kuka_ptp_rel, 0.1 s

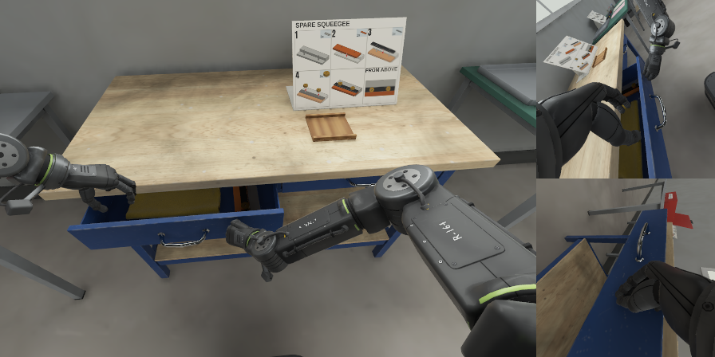R joints 69 16 -123 95 -9 -47 48, 484 40 774, 68 -14 -72, 19 98 0, 0, tips 13 35 104, 20 41 105, 5 39 103, -9 35 51, -19 34 46. L joints 78 77 -85 106 111 -56 -46, 464 298 982, 1 0 -100, -42 91 0, 40, tips 13 -13 104, 20 -66 105, 5 -65 105, -9 -34 56, -18 -33 50. Torso joints 747. Base. Head -5 49. Camera 129 -5 1415, 66 -6 -75, -9 -100 0

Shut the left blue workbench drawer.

R: PTP_REL {A1 -1.67, A2 -1.01, A3 0.93, A4 -3.63, A5 -3.04, A6 -0.07, A7 -0.64}
L: PTP_REL {A1 -0.06, A2 0.13, A3 -0.04, A4 0.19, A5 -0.06, A6 0.14, A7 0.01}
L: GRIP(40.5)
